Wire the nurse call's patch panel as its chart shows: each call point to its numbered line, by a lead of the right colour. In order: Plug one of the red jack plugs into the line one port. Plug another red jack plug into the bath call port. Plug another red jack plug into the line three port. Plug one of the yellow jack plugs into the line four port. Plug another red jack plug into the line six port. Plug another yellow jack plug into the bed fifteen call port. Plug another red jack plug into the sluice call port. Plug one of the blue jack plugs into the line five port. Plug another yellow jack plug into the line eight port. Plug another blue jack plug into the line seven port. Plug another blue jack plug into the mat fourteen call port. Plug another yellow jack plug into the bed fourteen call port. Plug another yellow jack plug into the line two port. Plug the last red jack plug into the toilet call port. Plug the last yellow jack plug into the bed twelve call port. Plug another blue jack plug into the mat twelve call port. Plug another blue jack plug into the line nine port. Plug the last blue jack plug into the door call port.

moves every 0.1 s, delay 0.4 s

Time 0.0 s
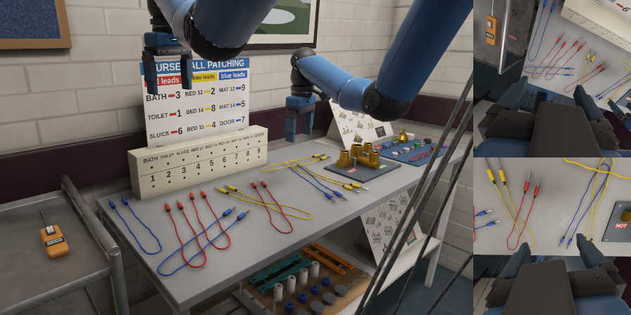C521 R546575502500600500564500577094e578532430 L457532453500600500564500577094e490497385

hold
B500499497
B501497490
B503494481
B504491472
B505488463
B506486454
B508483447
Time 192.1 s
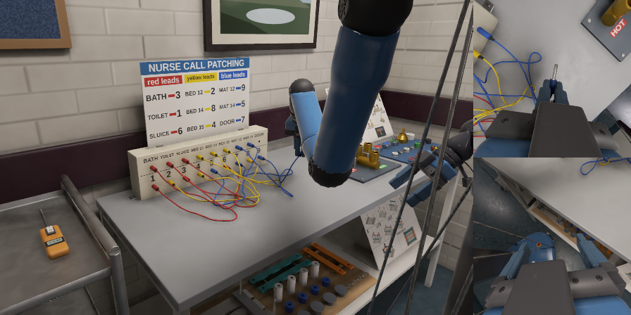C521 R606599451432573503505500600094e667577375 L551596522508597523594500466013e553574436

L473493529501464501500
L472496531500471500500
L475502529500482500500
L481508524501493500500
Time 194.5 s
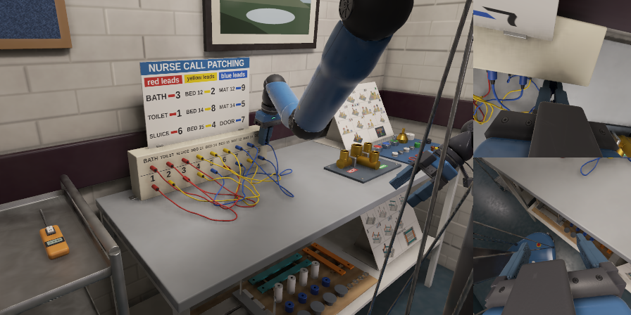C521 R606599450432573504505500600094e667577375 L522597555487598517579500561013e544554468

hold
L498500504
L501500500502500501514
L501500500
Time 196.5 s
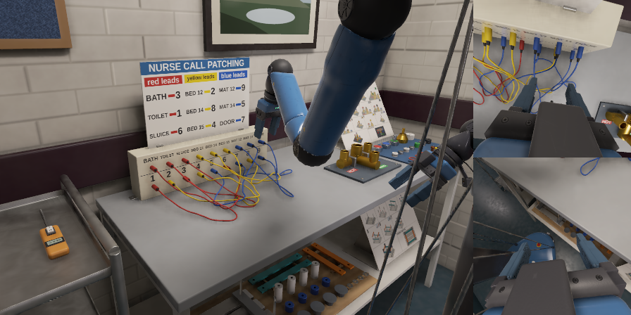C521 R606599451432573503505500600094e667577375 L521581528483596524579499561060e546566451

L499500498
hold
hold
hold
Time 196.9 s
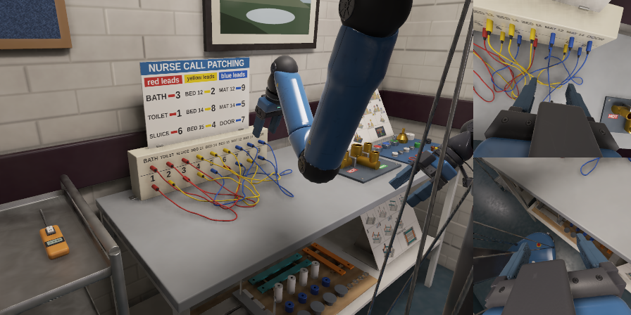C521 R606599451432573503505500600094e667577375 L519576517479592532580497560060e547572439

hold
hold
hold
hold
hold
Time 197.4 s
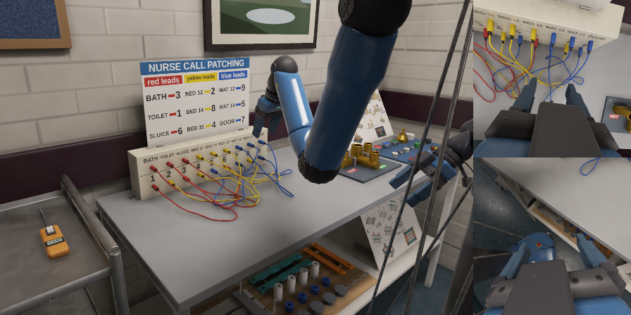C521 R606599451432573503505500600094e667577375 L519576517479592532580497560060e547573438

hold
hold
hold
hold
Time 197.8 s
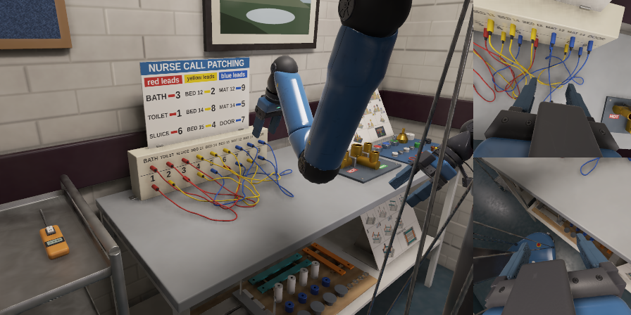C521 R606599451432573503505500600094e667577375 L519576517479592532580497560060e547573438

hold
hold
hold
hold
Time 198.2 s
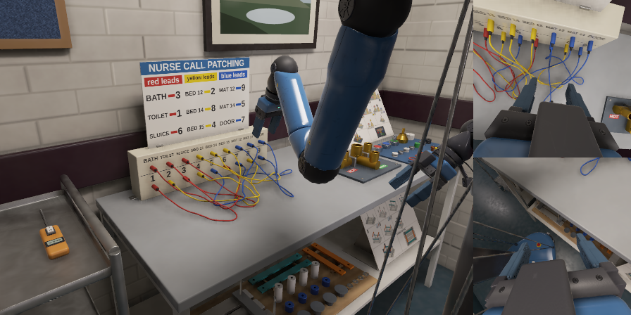C521 R606599451432573503505500600094e667577375 L519576517479592532580497560060e547573438

done
